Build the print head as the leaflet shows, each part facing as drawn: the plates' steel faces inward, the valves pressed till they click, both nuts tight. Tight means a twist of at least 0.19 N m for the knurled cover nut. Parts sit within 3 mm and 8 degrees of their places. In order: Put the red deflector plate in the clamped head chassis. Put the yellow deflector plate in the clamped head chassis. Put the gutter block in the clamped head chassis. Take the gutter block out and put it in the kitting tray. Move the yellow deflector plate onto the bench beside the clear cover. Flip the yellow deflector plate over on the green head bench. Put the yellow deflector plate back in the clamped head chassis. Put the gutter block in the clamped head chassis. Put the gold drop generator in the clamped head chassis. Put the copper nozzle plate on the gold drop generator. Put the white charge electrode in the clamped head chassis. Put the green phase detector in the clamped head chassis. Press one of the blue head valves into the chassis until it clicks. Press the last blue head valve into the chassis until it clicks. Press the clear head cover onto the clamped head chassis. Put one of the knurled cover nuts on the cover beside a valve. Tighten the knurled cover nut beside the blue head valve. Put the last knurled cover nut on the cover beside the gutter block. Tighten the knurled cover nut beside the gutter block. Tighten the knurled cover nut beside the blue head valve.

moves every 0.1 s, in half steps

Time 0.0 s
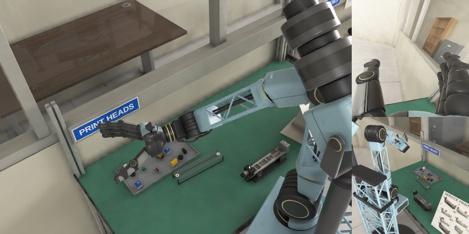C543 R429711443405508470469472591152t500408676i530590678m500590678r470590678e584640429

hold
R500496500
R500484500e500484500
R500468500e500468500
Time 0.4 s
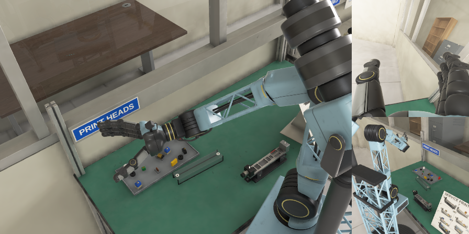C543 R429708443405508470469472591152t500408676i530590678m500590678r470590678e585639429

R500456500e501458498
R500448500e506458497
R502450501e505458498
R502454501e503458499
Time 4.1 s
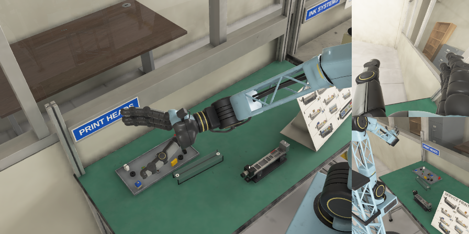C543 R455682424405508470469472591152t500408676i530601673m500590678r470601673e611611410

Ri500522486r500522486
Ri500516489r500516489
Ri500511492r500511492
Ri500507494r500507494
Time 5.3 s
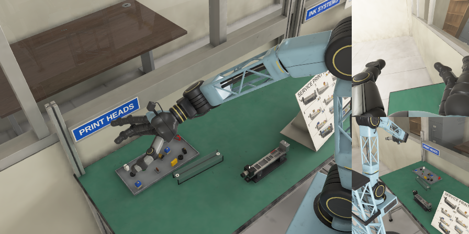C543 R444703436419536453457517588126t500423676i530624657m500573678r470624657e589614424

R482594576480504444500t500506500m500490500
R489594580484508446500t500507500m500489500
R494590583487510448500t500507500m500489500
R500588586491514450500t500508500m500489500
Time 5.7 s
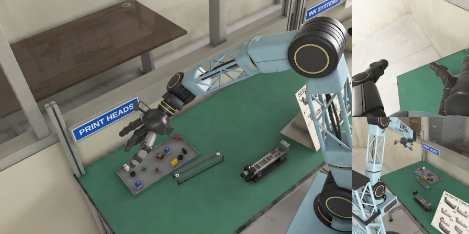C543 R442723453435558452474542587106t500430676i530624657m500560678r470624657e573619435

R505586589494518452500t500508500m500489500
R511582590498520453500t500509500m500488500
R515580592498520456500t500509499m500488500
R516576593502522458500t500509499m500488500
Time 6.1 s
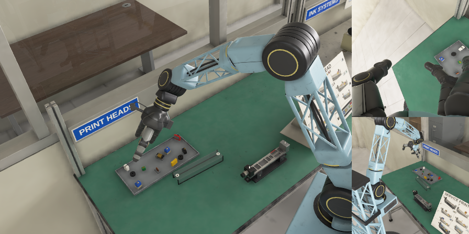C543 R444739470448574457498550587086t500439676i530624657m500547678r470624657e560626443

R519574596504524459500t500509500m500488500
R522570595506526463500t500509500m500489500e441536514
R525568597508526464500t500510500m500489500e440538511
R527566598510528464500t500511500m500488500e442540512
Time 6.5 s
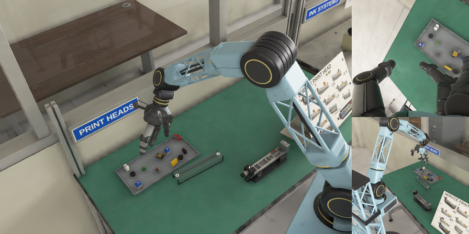C543 R450756494467589468531542585059t500450676i530624656m500532678r470624656e548634448

R528564601511528467500t500511500m500488500e443542513
R531560600512530468500t500512500m500489500
R532558601516530470500t500512500m500495500
R534554602518530471500t500512500m500496500
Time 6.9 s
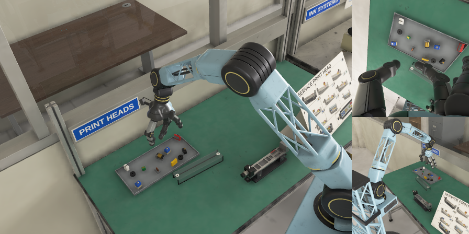C543 R456768513480596480554528579036t500462676i530624656m500521678r470624656e536644451

R533552604519530474500t500512500
R535550605520532475500t500512500
R533542592520528479500t500503499i500500501m500494498r500500501
R526532575517522484500t500501500m500500499
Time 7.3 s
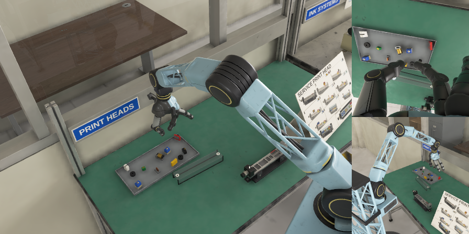C543 R465780537497600496575505566021t500473676i530625656m500517677r470625656e525655455

R517518545512514490500t500502500i500500501m500501500r500500501
R507506517t500504500
Rt500504500
Rt500505499i500499500m500492498r500499500
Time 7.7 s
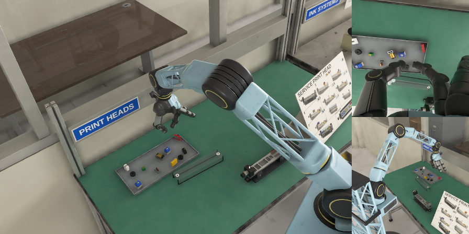C543 R467781541500600500578500563019t500477676i530623659m500519678r470623659e522658455

Rt500499500i500501499m500501500r500501499
R500500500t500501500i500502498m500499500r500502498
Ri500503497m500504501r500503497
Ri500505496r500505496
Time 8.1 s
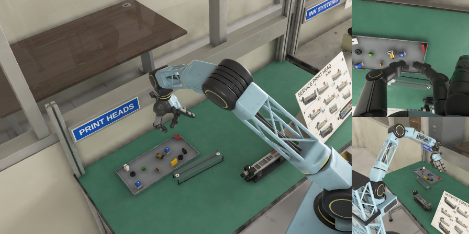C543 R467781541500600500578500563017t500477675i530621660m500518677r470621660e522658455

hold
R503484504500496500500i500504496r500504496
R505464507502492501500i500501499r500501499
R515482526510482503500
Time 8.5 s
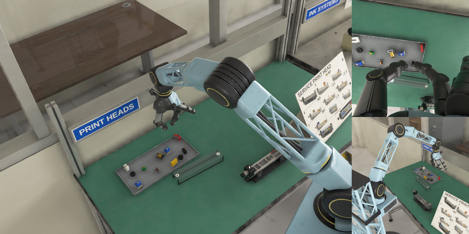C543 R467776543499600502575499566018t500478675i530625657m500519678r470625657e524657455

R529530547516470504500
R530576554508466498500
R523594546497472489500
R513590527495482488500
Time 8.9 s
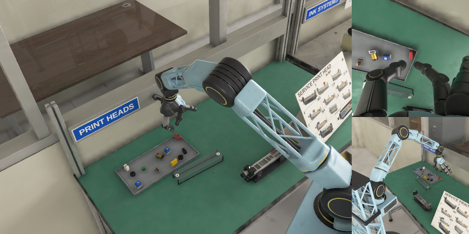C543 R473792553502600505559495581018t500478675i530625657m500519678r470625657e523662463

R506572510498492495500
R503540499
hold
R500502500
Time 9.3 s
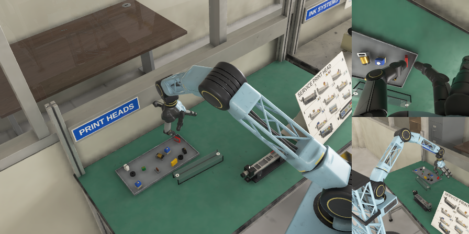C543 R473800553503600505557494582018t500478675i530625657m500519678r470625657e520668466

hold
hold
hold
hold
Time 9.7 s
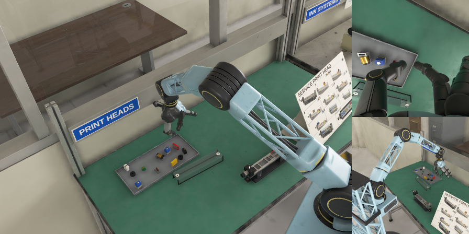C543 R473800553503600505557494582018t500478675i530625657m500519678r470625657e520668466

R501474498502502501500t500501500m500499500
R500454491504506505500i500499501m500497499r500499501
R500460475514510516500t500506498i500496504m500491497r500496504e516444445
R501484460525514529500t500501501i500500499m500500501r500500499e514436419
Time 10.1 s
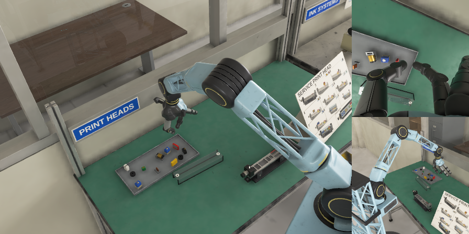C543 R473793550495599512562494578010t500481675i530623658m500514676r470623658e522661461

R502502440527522530500t500503499i500499500m500496499r500499500e509442407
R503512422520530522500t500499501i500502498m500504502r500502498
R501528430513528514500i500505496r500505496
R498540461508518506500i500505496r500505496
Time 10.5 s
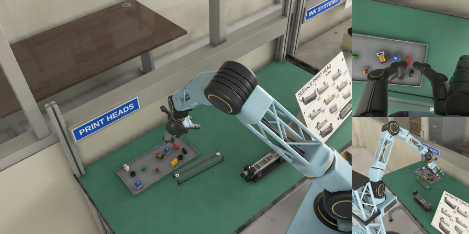C543 R473797537485595527576494564013t500480675i530622659m500517678r470622659e523652444

R500534487504508502500i500504496r500504496
R499518497
Ri500502498r500502498
Ri500504496r500503497
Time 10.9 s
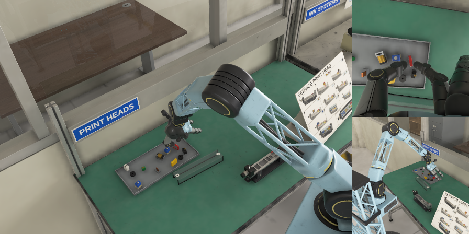C543 R473800536485595528578494563014t500480676i530621660m500518678r470621660e521654443

hold
Rr500504496
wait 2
R500488504484490487500t500498500m500502500r500503497e499508522
R500478509471478473500e495522543
R501492514467476469500
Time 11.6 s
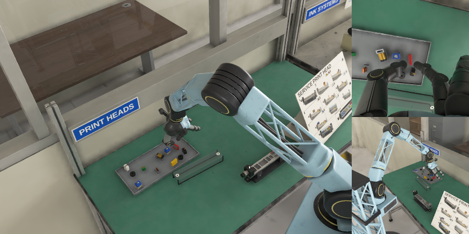C543 R473798536489597521574494567016t500479676i530622660m500519678r470621660e521656447

R502514510472480472500
R498518504484488483500r500503497
R499508502
R501498498498498499500
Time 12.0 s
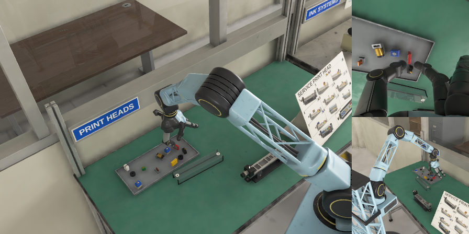C543 R473800538504600505564494576018t500478676i530622660m500520678r470620662e517663453

R500500500r500503497
hold
Rr500503497
Rr500503497
Rr500503497
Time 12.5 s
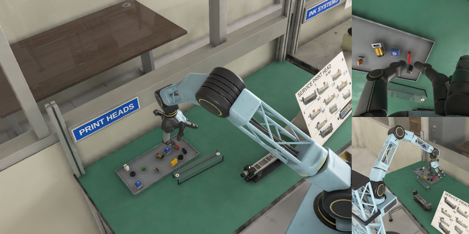C543 R473800538504600504564494577018t500478676i530622660m500520678r470617664e517663453

R500502500
R498514499r500505496
R498526499
R498530499
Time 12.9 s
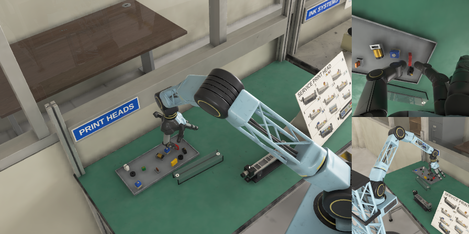C543 R473804537504600504564494577018t500478676i530622660m500520678r470620662e516665454

R500526500t500501500i500503497m500498500r500506494
R500518500t500505500m500495500
R500510500m500495500
Rt500505500m500495500
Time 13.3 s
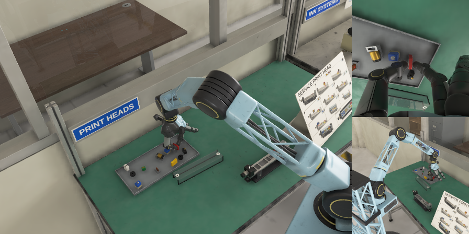C543 R473808537504600504564494577010t500482676i530621660m500515678r470620661e515667455

Rt500505500m500494500
R500500500t500505500m500495500
Rt500501500m500497499
Rt500504498i500501499m500491496r500503497
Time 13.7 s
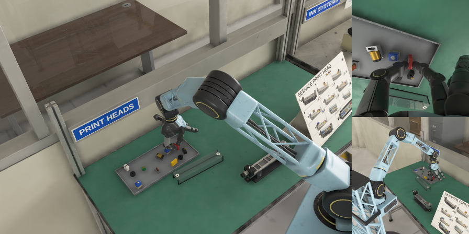C543 R473807537504600504564494577006t500484676i530621660m500513679r470619662e515667455

Rt500508496i500497502m500485493r500499501
Rt500510495i500494505m500484492r500495504
Rt500511496i500493505m500483493r500494505
Rt500510496i500495504m500484493r500494505
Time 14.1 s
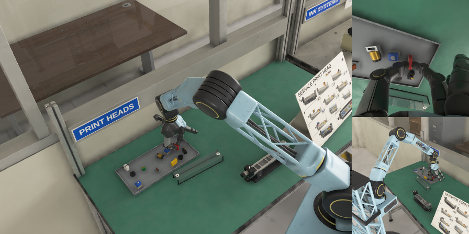C543 R473808537504600504564494577004t500485675i530612667m500512678r470613667e515667455

Ri500496503r500495503
R500494500i500494504
R500484500i500497502r500499501
R500470500
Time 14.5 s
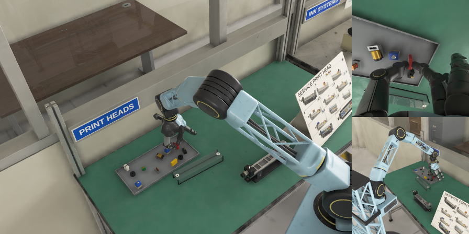C543 R473805537504600504564494577004t500485675i530607671m500512678r470605672e515666455

R502464501i500499501
R502474501
hold
Ri500501499r500501499
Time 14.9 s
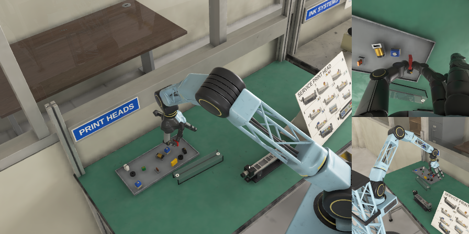C543 R473801537504600504564494577004t500485675i530607671m500512678r470607671e517664453

hold
R505496498500498500500i500501499
R526478494502484501500i500497502
R555460486504470502500
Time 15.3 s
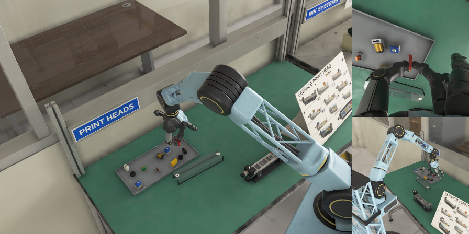C543 R476798537503600506558494581004t500485675i530606671m500512678r470603673e519661453

R587456481504462505500e563422479
R608468476508460506500
R620478471510462507500i500501499
R630480469512462507500
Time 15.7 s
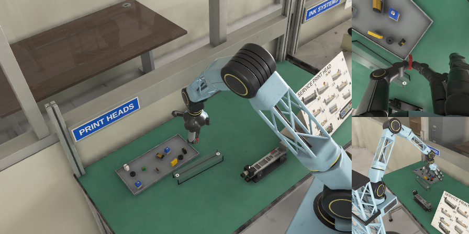C543 R499792531496599512533490594004t500485675i530604672m500512678r470603673e536643450

R631482470512462502500i500500499
R630484469510462498500i500497501
R629488471506464497500i500495502
R630490472504464493500i500494503
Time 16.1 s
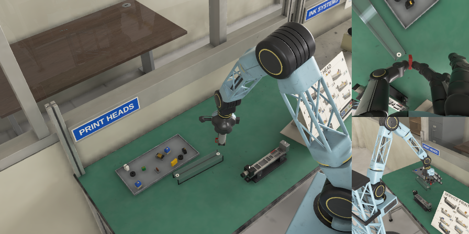C543 R527789525492598518505482598004t500485675i530601673m500512678r470603673e558629449

R630492472500464491500i500494503
R629492471497464489500i500494503
R630494474493462487500
R624496476490462488500
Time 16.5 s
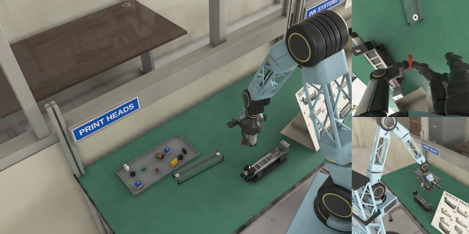C543 R555787519494599515476484596004t500485675i530595676m500512678r470603673e577622449

R615498475488464489500
R609500479489466492500
R596504481492466494500
R576510486494466494500
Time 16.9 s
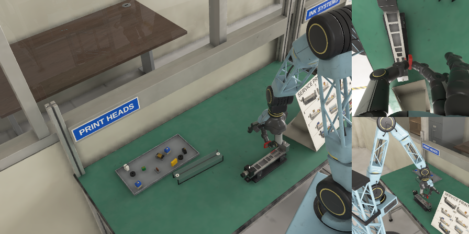C543 R577787514496600507451492587004t500485675i530594677m500512678r470603673e590619450

R551516489496470498500
R525514495498484499500
R510506498
hold
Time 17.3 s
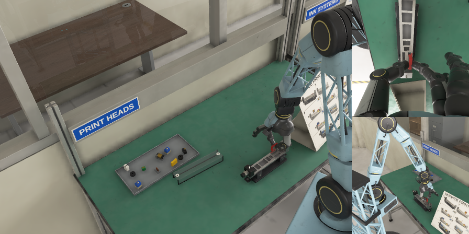C543 R582790513496600506442493581004t500485675i530594677m500512678r470603673e593620453

hold
hold
R504504502
R505510503501498498500
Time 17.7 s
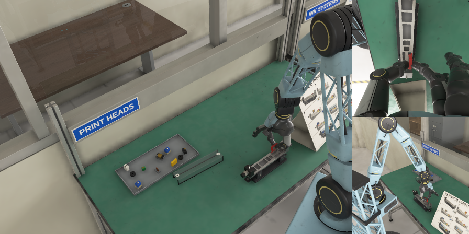C543 R582790513497600506442493581004t500485675i530594677m500512678r470603673e593620453

R505516503
R500518500
R500520500
R500520500
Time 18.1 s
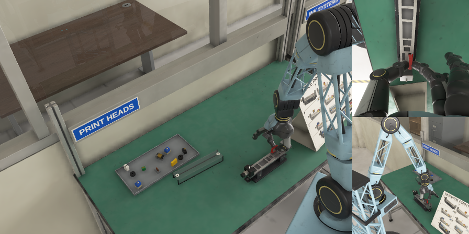C543 R583794514497600506442494581004t500485675i530594677m500512678r470603673e592621457

R500516500
R500508500
R500504500
R499504502
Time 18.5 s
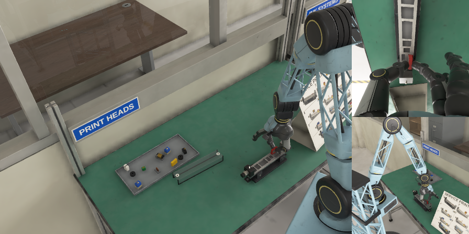C543 R583796514497600506442493581004t500485675i530594677m500512678r470603673e591623460

hold
R500502500
R501500498
R503500499
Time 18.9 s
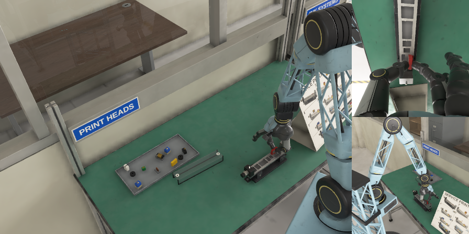C543 R583797514497600506442493581004t500485675i530594677m500512678r470603673e591623461

hold
R502502501
R501502503
R499502502
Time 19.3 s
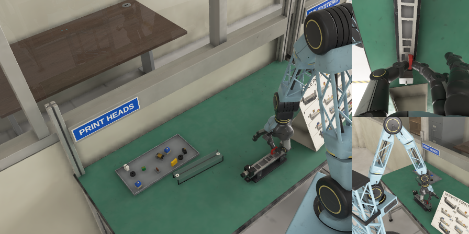C543 R583797514497600506442493581004t500485675i530594677m500512678r470603673e591623461

hold
R498502499
R499504497
hold
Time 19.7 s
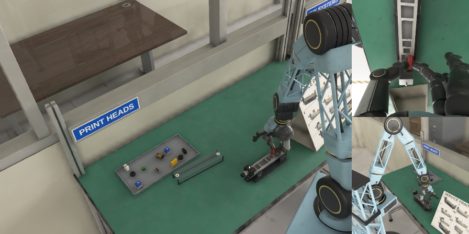C543 R583798514497600506442493581004t500485675i530594677m500512678r470603673e591623461

R500502500
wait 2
Rt500505498m500492497r500503498
Rt500499500m500499500r500501500
Rm500501500
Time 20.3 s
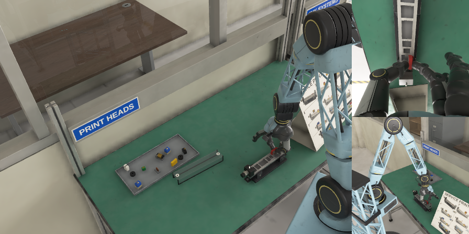C543 R583798514497600506442493581005t500485675i530594677m500513678r470603674e591623462

hold
Rt500499500m500501500r500500501
Ri500502499m500501500
Rt500495500i500504498m500505500r500502499
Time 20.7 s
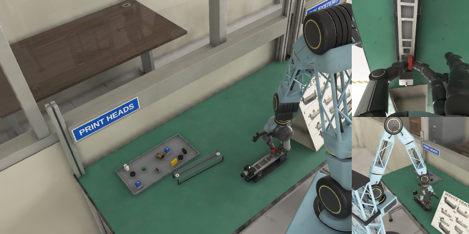C543 R583798514497600506442493581008t500483676i530595677m500514678r470603674e591623462

hold
Rt500497500i500509496r500509494
Ri500516491m500501500r500508495
Ri500516490r500513490
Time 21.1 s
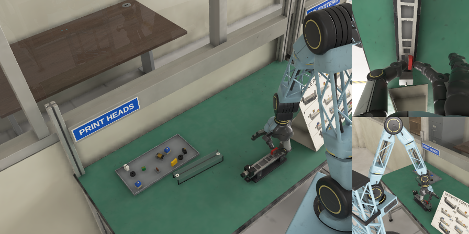C543 R583798514497600506442493581016t500479676i530605672m500519678r470607671e591623462

Ri500514490r500510493
Ri500513490r500508493
Rr500509492
R496486500500504500500t500497500i500506495m500503500r500508493
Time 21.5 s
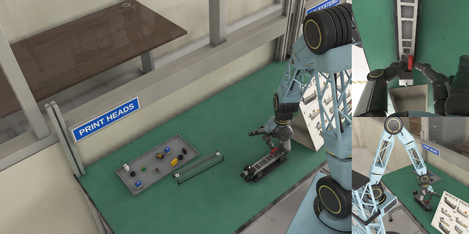C543 R583798514497600506442493581016t500479676i530622660m500519678r470618662e591623462

R488462501500512500500t500493500m500507500
R467452498502520501500t500490500m500510500
R437466498502530501500t500489500i500501499m500511500e486488463
R416482501504534502500e481496481
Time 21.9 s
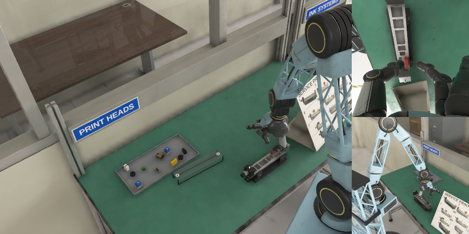C543 R575790514497600508454492588034t500471676i530624657m500528678r470624657e589620453

R406490502504534505500e470500484
R402492497508534506500e467502485
R397496497509534509500e469504490
R394496498506532510500e462506491
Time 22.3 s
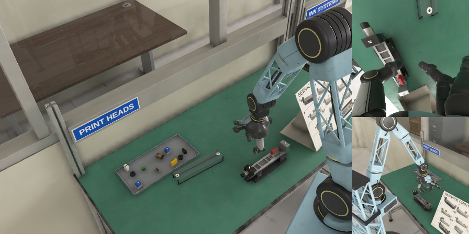C543 R555788514496599513478486597043t500466676i530625657m500532678r470624657e582621450

R392498499505532512500
R383500499502534510500
R376502500498536508500
R373502500496536507500
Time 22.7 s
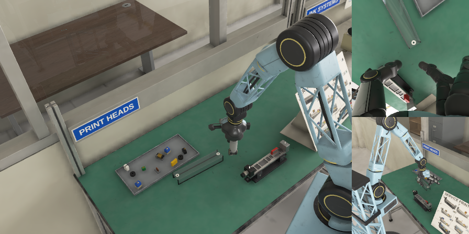C543 R530788514493599515505485599043t500466676i530625657m500532678r470624657e568624448

R371504499494536506500
R373506500493538505500
R372510502490538502500
R372512502488538496500
